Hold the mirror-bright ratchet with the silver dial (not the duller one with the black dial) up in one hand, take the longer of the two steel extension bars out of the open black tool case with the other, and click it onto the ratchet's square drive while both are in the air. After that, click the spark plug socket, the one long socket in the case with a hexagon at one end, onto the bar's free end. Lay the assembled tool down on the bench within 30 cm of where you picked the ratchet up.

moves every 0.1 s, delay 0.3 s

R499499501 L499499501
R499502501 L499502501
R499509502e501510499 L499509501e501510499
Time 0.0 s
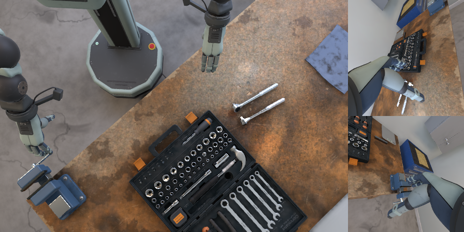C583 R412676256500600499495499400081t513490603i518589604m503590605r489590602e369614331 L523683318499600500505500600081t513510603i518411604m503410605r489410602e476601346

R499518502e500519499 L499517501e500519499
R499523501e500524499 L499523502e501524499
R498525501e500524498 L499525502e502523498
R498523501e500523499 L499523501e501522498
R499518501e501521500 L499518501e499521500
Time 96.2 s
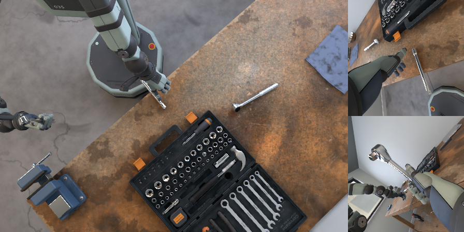C583 R398703277570468564569505428000t554581566i519536548m504536544r490535541e313704328 L479731307474596511407472523000t554419567i519432588m504429593r489434589e451618343

L495512505502468484500e497520470
L496515503504470483500e495528464
L497517501506472482500e490535462
L498517501508475482500e491541461
L499515501508480484500e490539468
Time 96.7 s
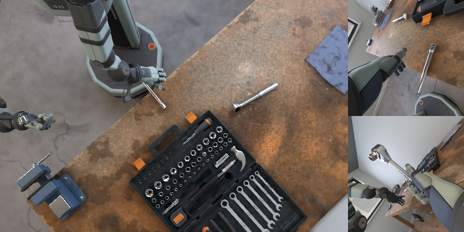C583 R398703277570468564569505428000t554581566i519536548m504536544r490535541e313704328 L477737310497600502406498465000t554419567i519432588m504429593r489434589e449626331

L499512501506486489500
L500507501503492493500
hold
hold
hold
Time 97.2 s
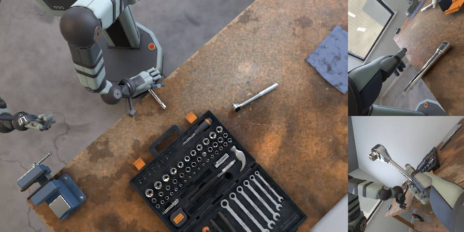C583 R398703277570468564569505428000t554581566i519536548m504536544r490535541e313704328 L477744309520597516425526439000t554419567i519432588m504429593r489434589e445642318

hold
L501500501
hold
L502500502500499500500
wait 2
L501501501
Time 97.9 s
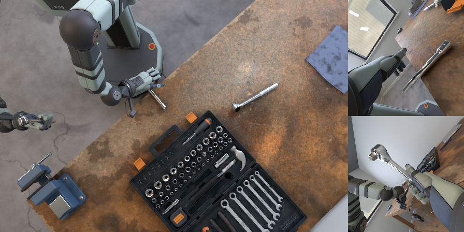C583 R398703277570468564569505428000t554581566i519536548m504536544r490535541e313704328 L477744309520597516425526439000t554419567i519432588m504429593r489434589e445642317

L501506501
L501512500
L501516500500499500500
L501518500
L499516498
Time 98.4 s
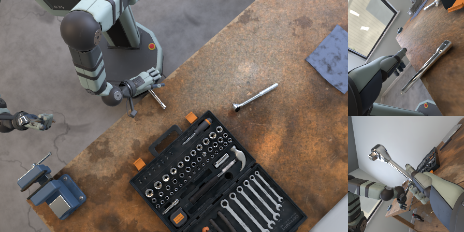C583 R398703277570468564569505428000t554581566i519536548m504536544r490535541e313704328 L477745310520597516426526438000t554419567i519432588m504429593r489434589e445643317

L495513496
L493507495500499501500
L491502494
L491499493
L492499494
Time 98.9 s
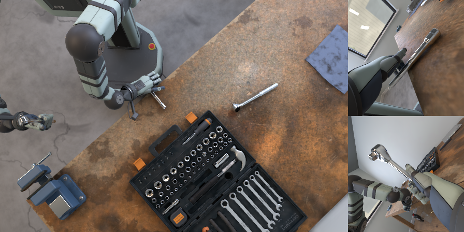C583 R398703277570468564569505428000t554581566i519536548m504536544r490535541e313704328 L476754308520596517426526438000t554419567i519432588m504429593r489434589e444651312

L494499495e498506498
L495500496t500501500e501506497
Le501504498
L499500500
hold
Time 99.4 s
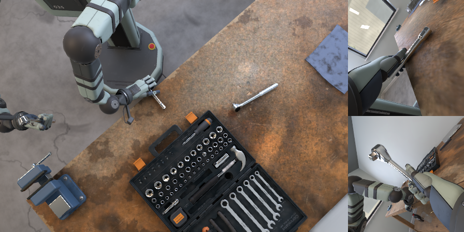C583 R398703277570468564569505428000t554581566i519536548m504536544r490535541e313704328 L471754304520597517427526437000t554419567i519432588m504429593r489434589e443653312

hold
hold
hold
Li500508496m500509496r501508496
L502499501500500500500i500511494m500512493r501512494
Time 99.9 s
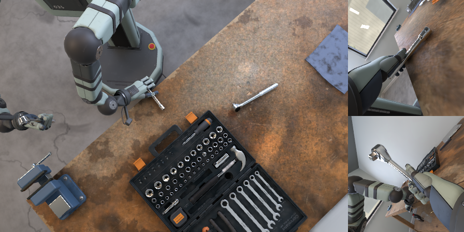C583 R398703277570468564569505428000t554581566i519536548m504536544r490535541e313704328 L471753303520597517427526437000t553419566i519432588m504429593r489434589e443653312

Li500511494m500511493r501511493
Li499509493m500510492r500510492
L501500502i499508492m500509491r500508492
Li500499501m500508491r500498501
L501500502m500507491
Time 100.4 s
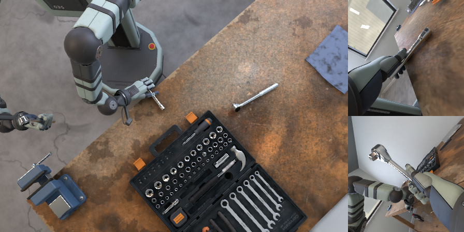C583 R398703277570468564569505428000t554581566i519536548m504536544r490535541e313704328 L471753303520597517427526437000t554420567i519445581m504443585r489447581e443653312

L502500502m501506491
L502500503i500502498m500501499r500502498
L502499503m500501498r500503498
L503499503i500503497m500501497r500503497
Lt500500501i500504496m500502496r500504496
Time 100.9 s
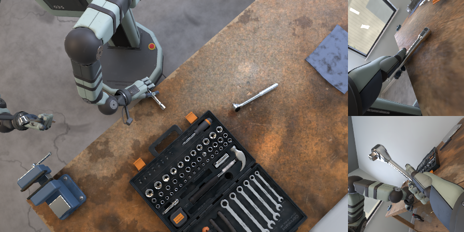C583 R398703277570468564569505428000t554581566i519536548m504536544r490535541e313704328 L471753304520597517427526437000t554419566i519445581m504454573r489446581e443653312

L503499502i500504495m500502496r500504496
L503499503i500504496m500502496r500504496
L502498503i500503496m500502496r500503497
L501497502i500503496m500501496r501502497
L502496502m500501496r501502497
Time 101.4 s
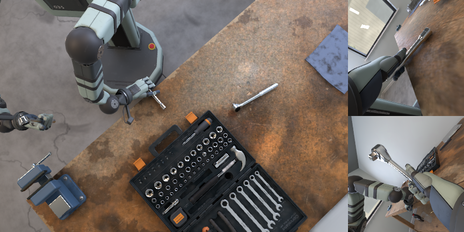C583 R398703277570468564569505428000t554581566i519536548m504536544r490535541e313704328 L472753305520597517427526437000t554419566i519451575m504456569r489453575e444652312

L502496502i500502496m500501496r500502497
L501496502i500502496m500501496r500502497
L501496501i500502496m500501496r500502497
L501496501i500502496m500500496r500502497
L501496501t497499500i500502496m500500496r500502497
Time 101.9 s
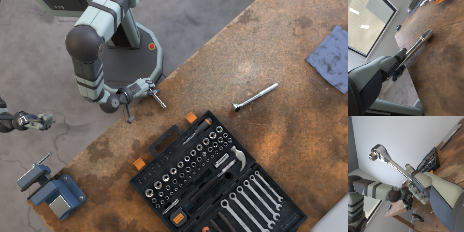C583 R398703277570468564569505428000t554581566i519536548m504536544r490535541e313704328 L473752305520597517427526437000t554419567i519455569m504458562r490456570e444651313

L501496502i500501496m500500496r500502497
L501496502t497498499i500501496m500500497r500501497
Lt497498499i500501496m500500497r500501497
L500498501t497498499i500501496m500500497r500501497
Li500501496m500499497r500501497
